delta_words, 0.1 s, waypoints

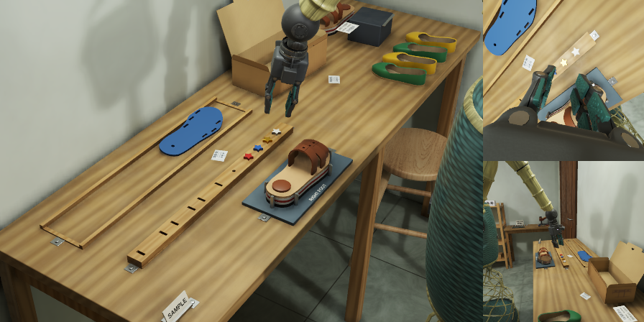R 94 932 1556, -18 98 9, 98 18 -3, 40. Base. Camera 1080, 0 58 82, 100 0 0

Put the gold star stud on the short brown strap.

R left 9 down 15 away 24 tipnear 4 cw 14 tipright 4 open 3 B500500500
